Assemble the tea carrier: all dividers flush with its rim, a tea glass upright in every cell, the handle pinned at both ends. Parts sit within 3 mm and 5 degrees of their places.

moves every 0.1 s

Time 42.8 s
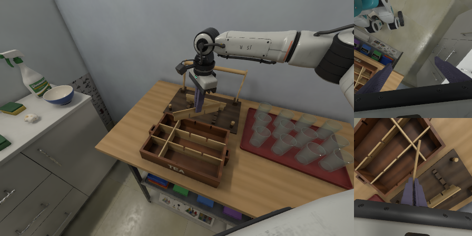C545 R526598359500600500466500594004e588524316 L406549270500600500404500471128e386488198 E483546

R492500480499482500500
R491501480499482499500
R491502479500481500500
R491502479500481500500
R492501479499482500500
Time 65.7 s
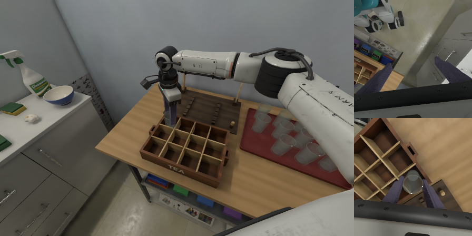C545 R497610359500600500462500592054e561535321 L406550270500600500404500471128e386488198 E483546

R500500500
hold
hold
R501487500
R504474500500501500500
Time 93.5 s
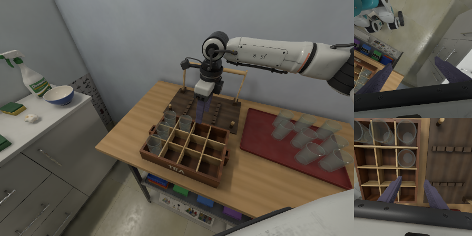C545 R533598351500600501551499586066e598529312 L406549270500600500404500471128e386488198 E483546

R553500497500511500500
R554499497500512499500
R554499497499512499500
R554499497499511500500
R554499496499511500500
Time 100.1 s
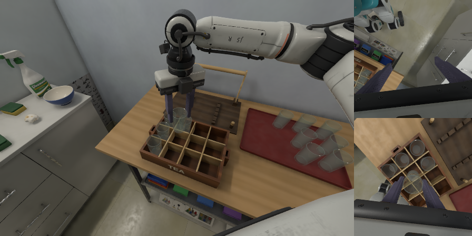C545 R507586336499600500592500539054e580523318 L406550270500600500404500471128e386488198 E483546

R501535500
R500539500
R500538500
R500532500
R500524500
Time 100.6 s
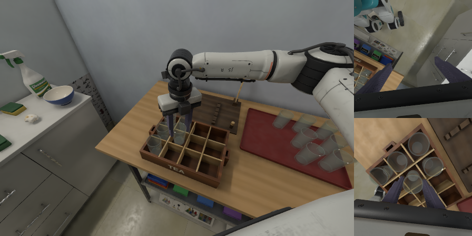C545 R507605335500600500592500539054e580533319 L406550270500600500404500471128e386488198 E483546

R500517500500500500512
R500508500
R500502500
hold
hold
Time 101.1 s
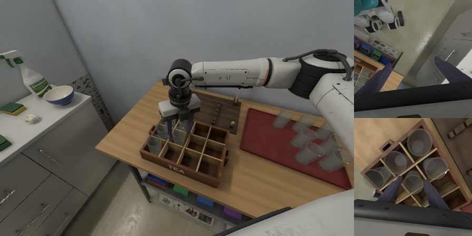C545 R507610335500600500592500539066e580535319 L406550270500600500404500471128e385488198 E483546

hold
R500487500
R503475499
R517472497
R533477495501500500500
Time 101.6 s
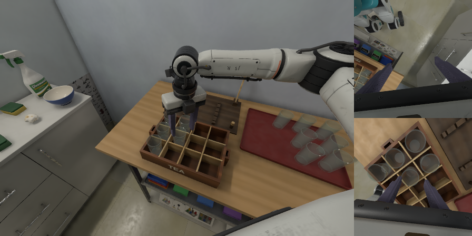C545 R512601335500600501592500539066e583531318 L406550270500600500404500471128e386488198 E483546

R544486494
R550495492e548497480
R551499492500500500500e547498476
R550499492501500500500e546499472
R551499492501500500500
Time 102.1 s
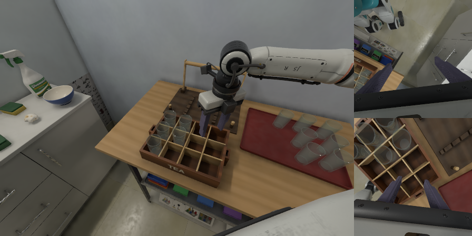C545 R539597330498600503592500539066e609529306 L406549270500600500404500471128e386488198 E483546

R551499492
R551500492500501500500
R551500492501500500500
R551499492
R551499493501500500500
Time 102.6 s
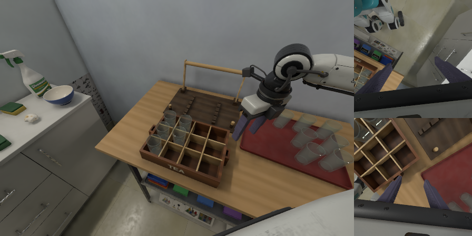C545 R567597326497600505592501539066e629532284 L406549270500600500404500471128e386488198 E483546

R550499493
R550499492
R551500492501500499500
R551500492
R551499492501500500500
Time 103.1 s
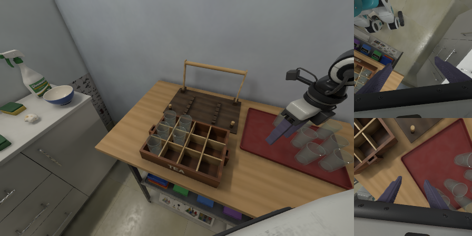C545 R594597322497600507592500539066e640534258 L406549270500600500404500471128e386488198 E483546

R551499492e505505461
R551499492501500500500e503506464
R550499493e501506470
R547499493501500500500
R542501494
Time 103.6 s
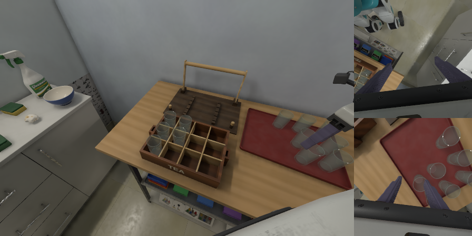C545 R621597318495600509592501539066e641537240 L406550270500600500404500471128e385488198 E483546

R530507495
R516511498501501499500
R506508499
hold
R500500500
hold
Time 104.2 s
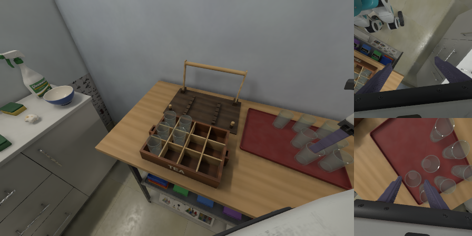C545 R628600316496599510593500538066e641537236 L406550270500600500404500471128e385488198 E483546

R500502501
R499512501
R499522502
R500525501e500502502
R500522500500499500500e500503501
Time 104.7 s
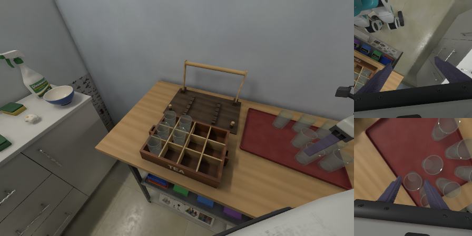C545 R628607317496599509593500538066e641537236 L406549270500600500404500471128e386488198 E483546

R499512500500499500500
hold
hold
R500500500500500500483
hold
hold
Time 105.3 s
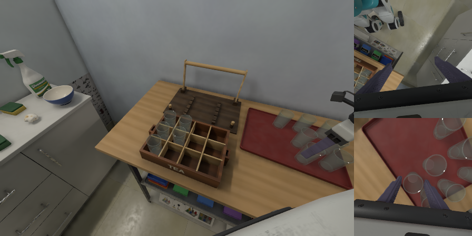C545 R627610317496600509592500539066e641537237 L406549270500600500404500471128e386488198 E483546

hold
hold
hold
R500497501
R500486501
R500473500
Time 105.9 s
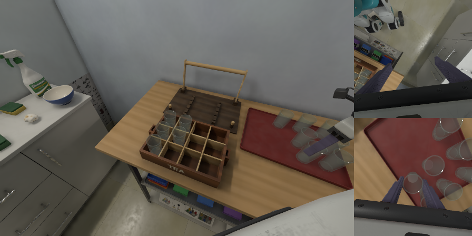C545 R627606317496599509592500539054e641536237 L406549270500600500404500471128e386488198 E483546

R500460499
R498451500e500503505
R491451500500497500500
R481457500500493500500
R466474500499488500500
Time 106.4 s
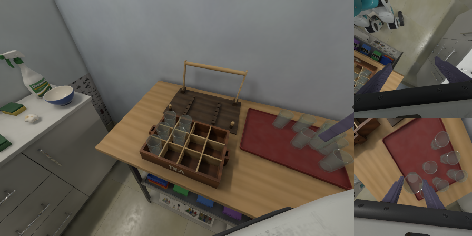C545 R622583317496599510589499545054e641537240 L406550270500600500404500471128e385488198 E483546

R454490501499484500500
R450499501500483500500
R449501501500482501500e498499524
R449501501500482501500
R449500501500482501500
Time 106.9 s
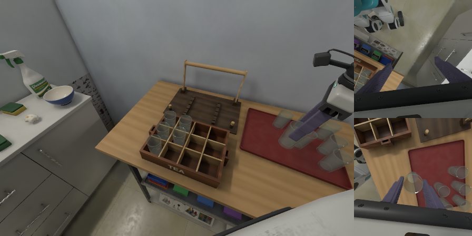C545 R594582318493600507569500572054e640535252 L406549270500600500404500471128e385488198 E483546

R449501500500482501500
R449501501500482500500
R449501501500482500500
R449500501500483501500
R449500500500483501500
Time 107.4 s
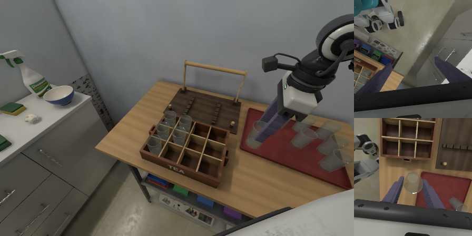C545 R566583318492600504542500591054e635532273 L406549270500600500404500471128e386488198 E483546

R449500500500482501500
R449501501500482501500e473491542
R450501501500482501500
R450500501500482500500
R450500500500482500500
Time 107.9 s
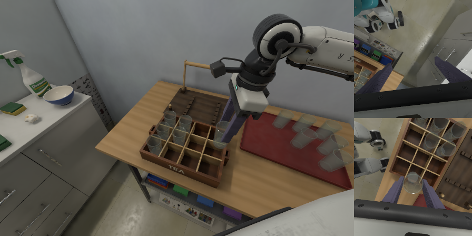C545 R538583318491600500508500600054e619528297 L406549270500600500404500471128e386488198 E483546

R449500500500482501500
R449501500500483501500
R450501501500483501500e454496527
R451500501501483501500e455494522
R456500500501484501500
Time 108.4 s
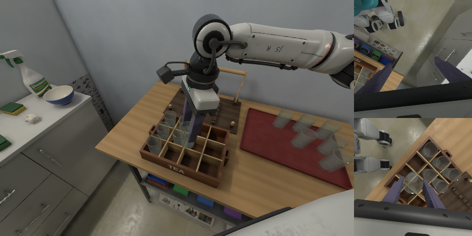C545 R511584318491600497475500597054e594525314 L406549270500600500404500471128e386488198 E483546

R462500500500486501500
R471500500500490501500
R480500500500493501500
R490500501
hold
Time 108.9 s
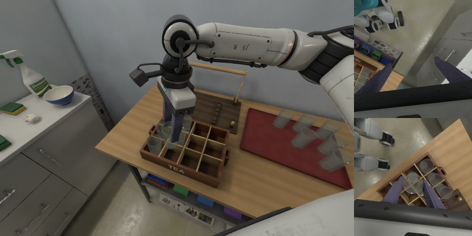C545 R499584319491599496462500592054e580525318 L406549270500600500404500471128e386488198 E483546

R501499500501500500500
hold
hold
R500512500
R500526501
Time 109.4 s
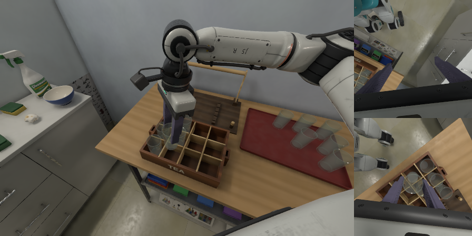C545 R500587319491600496462500592054e580526318 L406549270500600500404500471128e386488198 E483546

R501536500
R501539500
R500537500
R500532500
R500524500
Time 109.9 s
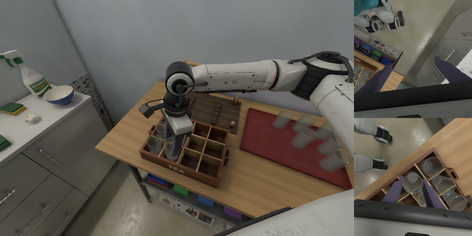C545 R500607319491600496462500592054e581536319 L406549270500600500404500471128e386488198 E483546

R500517499500500500512
R500508500
hold
R500501500
hold
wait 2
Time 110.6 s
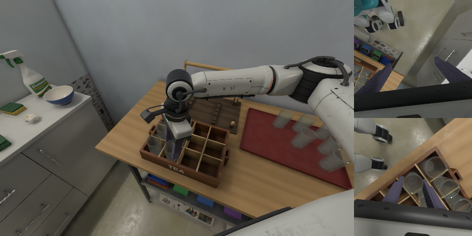C545 R500610319491600496462500592059e581538319 L406549270500600500404500471128e386488198 E483546

hold
R500500500
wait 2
R500487500e502491500
R503474501500501500500e504483500
R518472502500506500500
